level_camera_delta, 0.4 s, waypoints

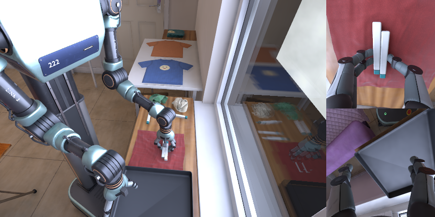R -149 705 286, 0 100 0, 52 0 85, 126, tips 0 -75 146, 12 74 147, -12 74 147. L 19 827 614, 0 100 0, -100 0 10, 28, tips 0 22 145, 12 -23 147, -12 -22 147. Base. Camera 846, 1 66 75, 100 -1 0

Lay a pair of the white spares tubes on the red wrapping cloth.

R500500500500500500500 L500500499500500500498t500500500
